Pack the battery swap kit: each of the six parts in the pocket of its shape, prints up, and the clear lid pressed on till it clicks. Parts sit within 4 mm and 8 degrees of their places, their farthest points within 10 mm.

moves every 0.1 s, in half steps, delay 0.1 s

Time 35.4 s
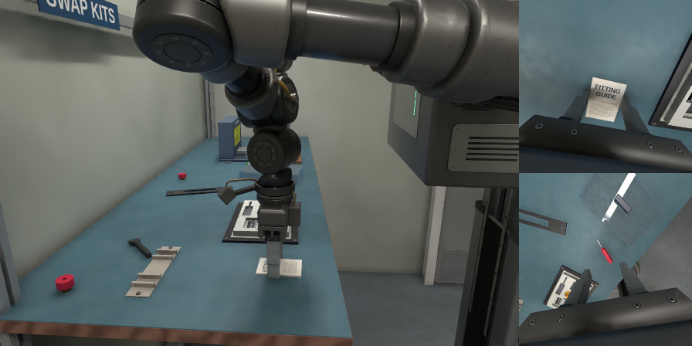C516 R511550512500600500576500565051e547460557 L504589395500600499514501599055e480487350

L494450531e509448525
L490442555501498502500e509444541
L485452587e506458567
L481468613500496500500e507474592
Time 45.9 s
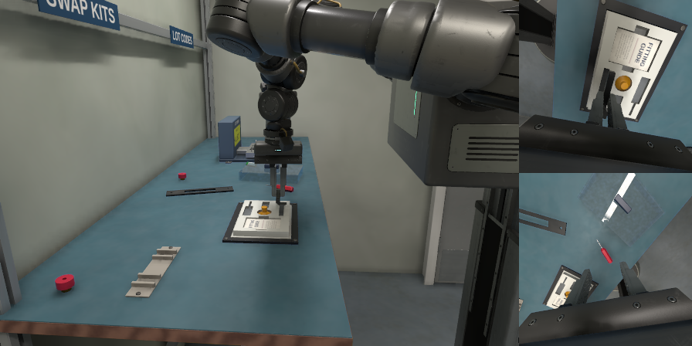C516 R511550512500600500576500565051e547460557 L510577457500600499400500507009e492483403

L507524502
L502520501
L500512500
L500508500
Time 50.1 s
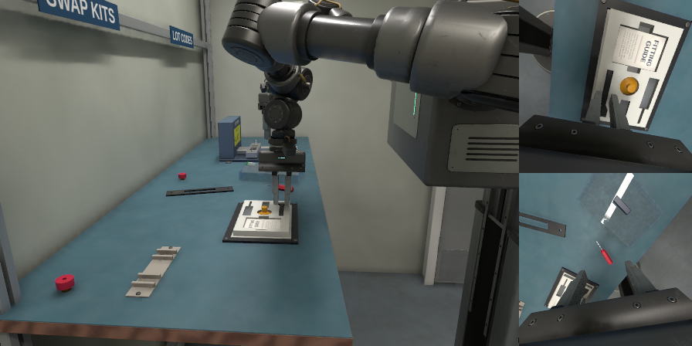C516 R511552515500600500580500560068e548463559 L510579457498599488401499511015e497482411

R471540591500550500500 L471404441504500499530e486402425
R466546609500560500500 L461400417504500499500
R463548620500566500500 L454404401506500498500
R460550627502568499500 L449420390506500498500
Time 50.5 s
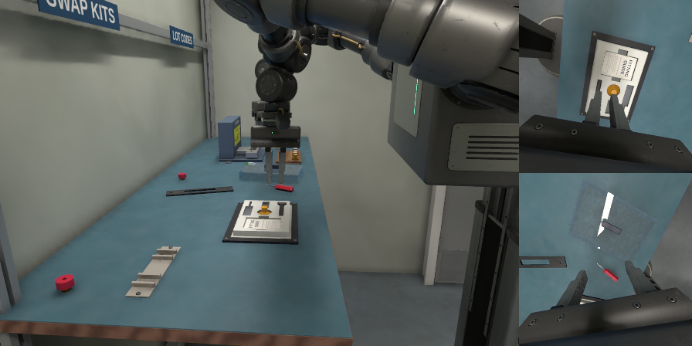C516 R505560533500600499595500530068e553472566 L504561444498600491401499511027e493464392

R461550629502570501500 L445440384505500496500
R460550632502572501500e499538511 L445462382505500496500
R459550630501570502500e488534503 L445480382506500498500
R461548621501564502500e474540497 L446494386504500499500
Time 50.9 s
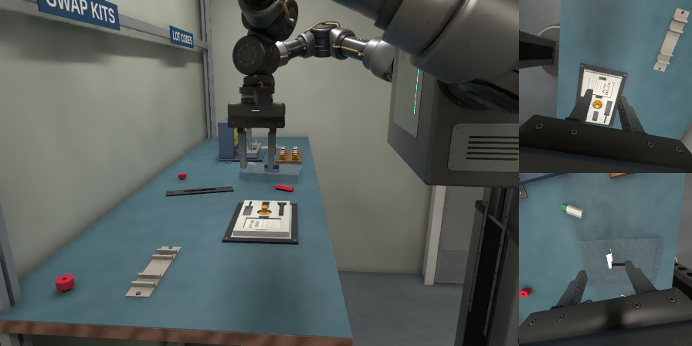C516 R497570558501600499599499483068e553480568 L494550422499600495401500511045e489459364

R464548611502560501500e470552496 L447498390504500499500
R472546587502548501500e471548493 L455500405504500499500
R479542566502536501500e473540491 L464500421504500499500
R486530539501520502500 L474500445
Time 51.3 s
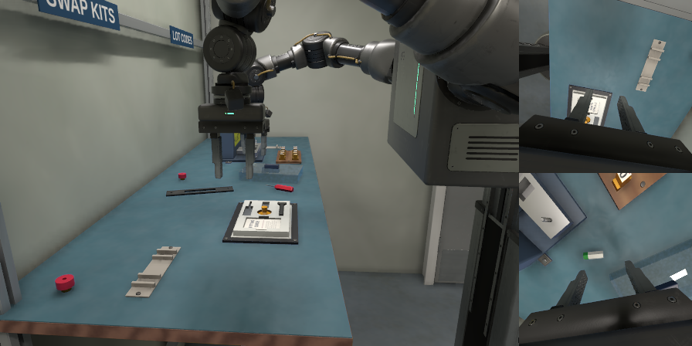C516 R491579578500600499586499448068e547489567 L484550402500600499401500511045e490460343

R491520521501512502500 L484500463
R496512507 L493500481500500500500
hold
L499500498
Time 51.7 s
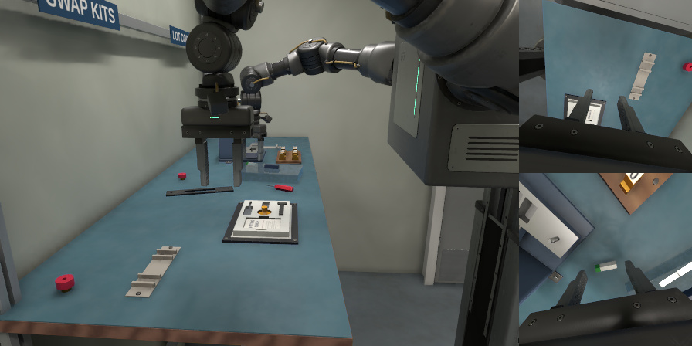C516 R490583582500600500581500442068e545491566 L481550395500600500401500511045e491461337

hold
hold
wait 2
R501510498500500500486
R501518496
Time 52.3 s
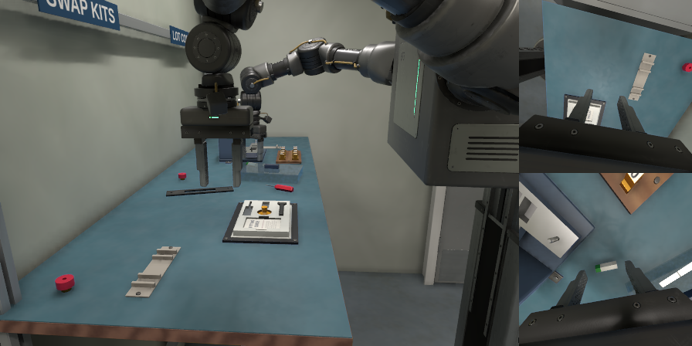C516 R489583582500600500581500442068e545491566 L481550395500600500401500511045e491461337

R501526496500498500500
R499524496
R499520498e498520501
R500510500e501516502
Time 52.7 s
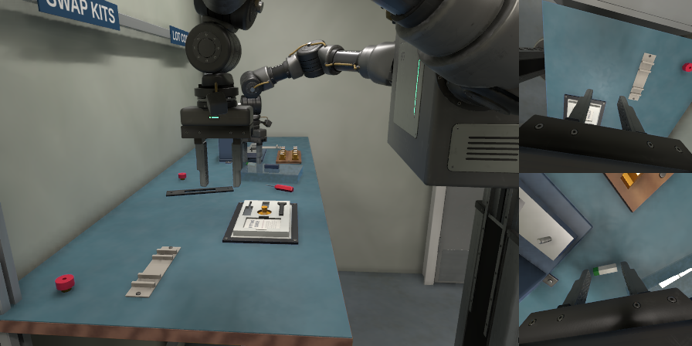C516 R489588581500600500582500442054e545494566 L481550395500600500401500511045e491461338

Re503512503 L500498500
hold
hold
R500500500
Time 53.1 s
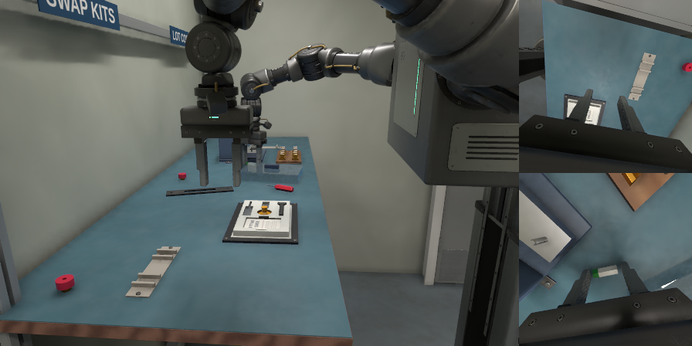C516 R489589581500600500582500442054e545496567 L481550395500600500401500511045e491461338

R500500500500500500484
hold
hold
hold
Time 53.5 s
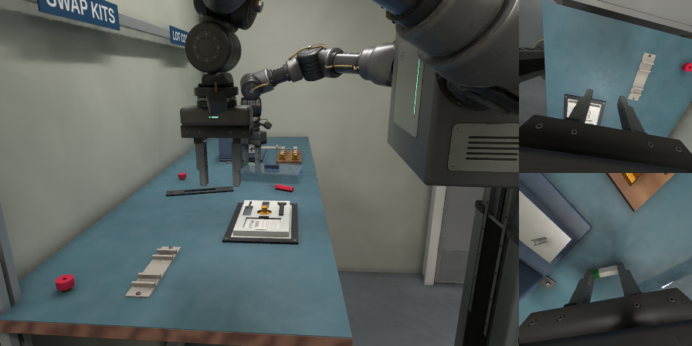C516 R489589581500600500582500442041e545496567 L481550395500600500401500511045e491461338

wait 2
R501486496
R501468489500502500500
R502448470500508500500
R505438449500514500500
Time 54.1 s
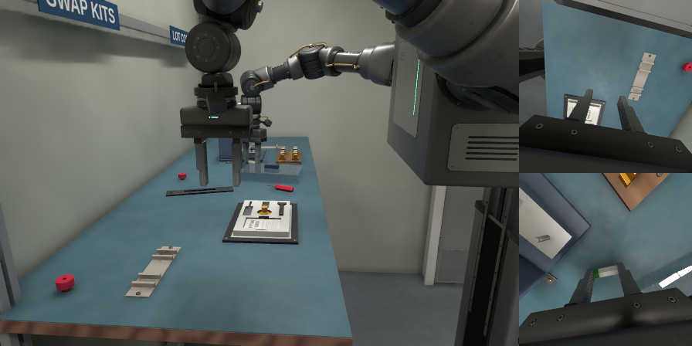C516 R490584579499600500581500441041e546493568 L481550395500600500401500511045e491461338

R509446419499520498500
R511464395499528498500e511470501
R512482370499534498500e496474493
R512492356500536500500e484484488
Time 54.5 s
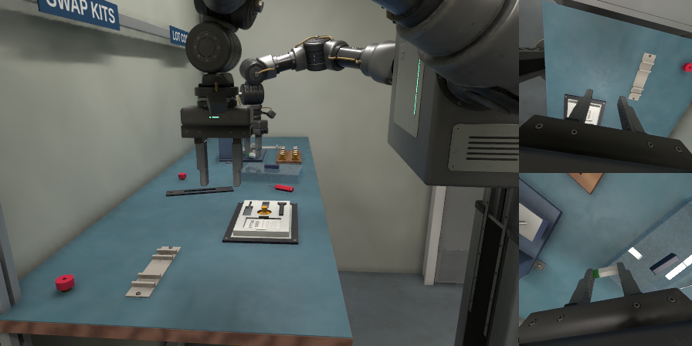C516 R492576560500600500569500428041e549487568 L481550395500600500401500511045e491461338

R514498347500538500500e469488479
R514500347500540500500e456482469
R515502344498540499500e442482456
R515502344498540499500
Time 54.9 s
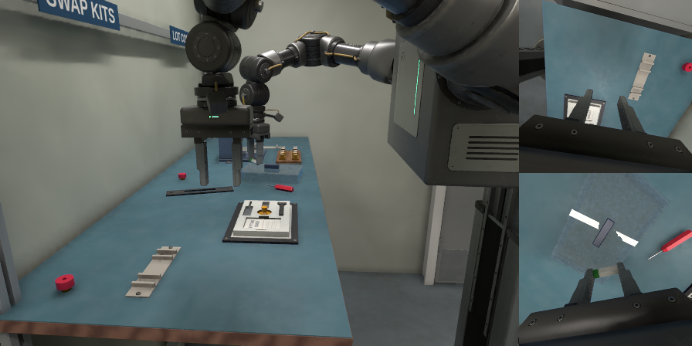C516 R494575534499600501551501414041e544485565 L481550395500600500401500511045e491461338

R515502344498540499500
R515502344498540501500
R515502344498540501500e417490411
R515504344499540498500e414478391
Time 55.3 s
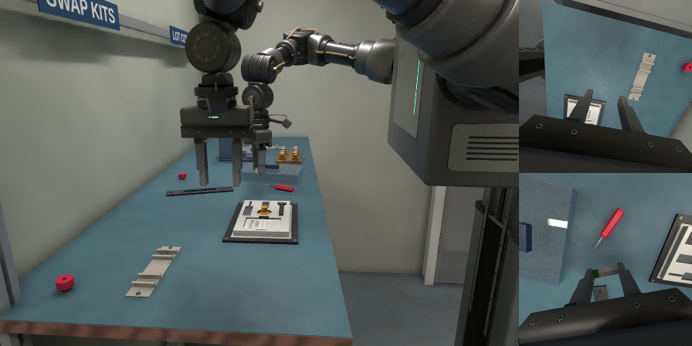C516 R497575504499600500526500403041e530484553 L481550395500600500401500511045e491461338

R513506351499540498500e421482385
R514510361500536500500e430502391
R511512383498530501500e446508403
R510514410498524501500e460512424
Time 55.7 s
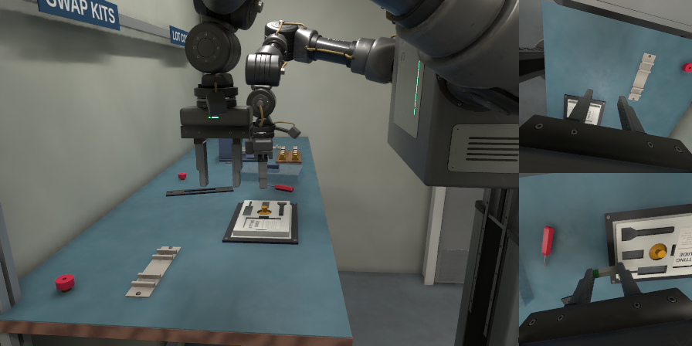C516 R500577473500600501499501400041e512482526 L481550395500600500401500511045e491461338

R505514443498516501500
R503512466498510501500
R502512485
R501510496
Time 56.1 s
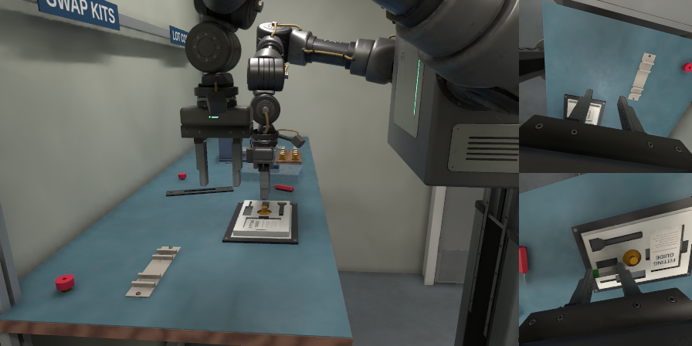C516 R501580465500600500491500400041e508484519 L481550395500600500401500511045e491461338

R500508500
R500504500
hold
R500502500
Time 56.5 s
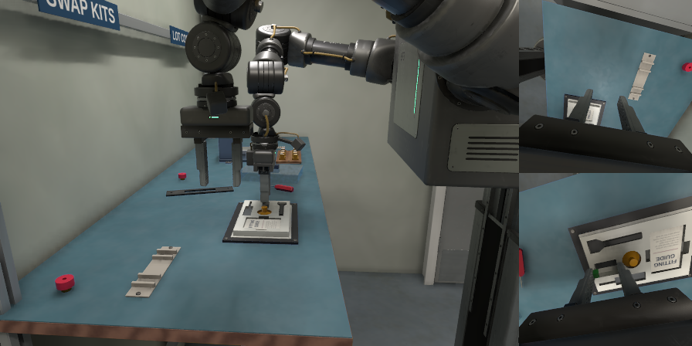C516 R501581465500600500491500400041e508485519 L481550395500600500401500511045e491461338

hold
R500500500
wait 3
R500502500
R500506500
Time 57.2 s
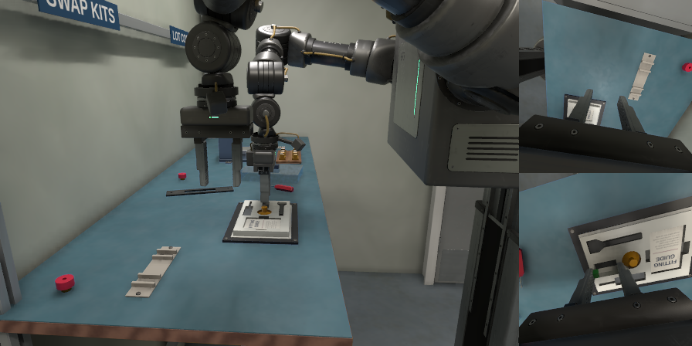C516 R501581465500600500491500400041e508485519 L481550395500600500401500511045e491461338

R500512500
R500516500
R502516499
R502512499
